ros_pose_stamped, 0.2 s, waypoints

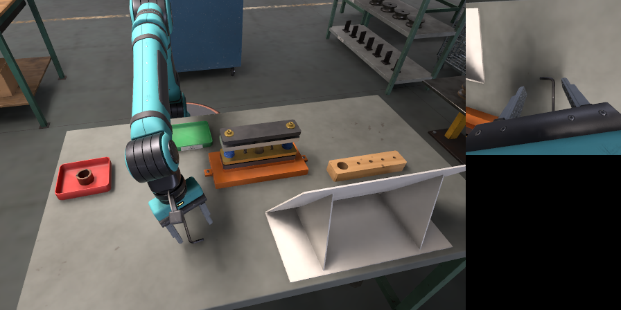R 881 266 48, 6 29 -95, 58 -79 -20, 70. Camera 1274 381 668, -72 -5 -69, -8 100 1
pose: {position: {x: 0.8806, y: 0.2659, z: 0.0482}, orientation: {x: -0.942, y: -0.299, z: -0.073, w: 0.131}}
gripper: {position: 0.0704}

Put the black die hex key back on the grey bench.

pose: {position: {x: 0.8810, y: 0.2610, z: 0.1232}, orientation: {x: -0.956, y: -0.292, z: -0.009, w: 0.013}}
